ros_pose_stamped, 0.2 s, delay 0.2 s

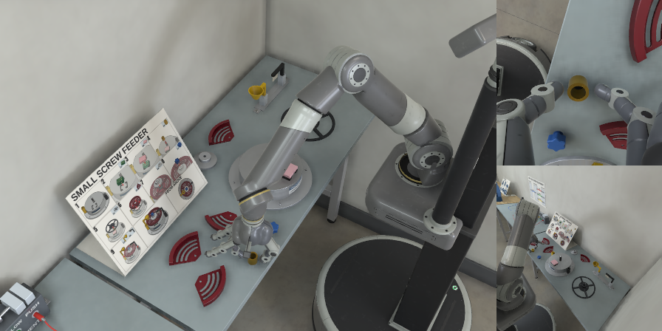R 362 460 29, 0 0 -100, 94 34 0, 43, tips 0 -34 176, 30 122 159, 0 32 178, -30 122 159. Base. Camera -129 1231 1415, 37 -57 -74, -84 -55 0
pose: {position: {x: 0.3623, y: 0.4600, z: 0.0292}, orientation: {x: 0.573, y: 0.820, z: 0.002, w: 0.001}}
gripper: {position: 0.0429}
thumb: {thumb_x: 0.0000, thumb_y: -0.0342, thumb_z: 0.1757}
index: {index_x: 0.0303, index_y: 0.1222, index_z: 0.1593}
middle: {middle_x: 0.0000, middle_y: 0.0320, middle_z: 0.1779}
ring: {ring_x: -0.0303, ring_y: 0.1222, ring_z: 0.1593}
base: {forward: 0.0000, left: 0.0000, turn_left: 0.000}

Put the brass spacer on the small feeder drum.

pose: {position: {x: 0.3623, y: 0.4602, z: 0.0306}, orientation: {x: 0.573, y: 0.819, z: 0.002, w: 0.001}}
gripper: {position: 0.0298}
thumb: {thumb_x: 0.0000, thumb_y: -0.0268, thumb_z: 0.1757}
index: {index_x: 0.0303, index_y: 0.1252, index_z: 0.1573}
middle: {middle_x: 0.0000, middle_y: 0.0243, middle_z: 0.1779}
ring: {ring_x: -0.0303, ring_y: 0.1242, ring_z: 0.1573}
base: {forward: 0.0001, left: 0.0000, turn_left: 0.000}
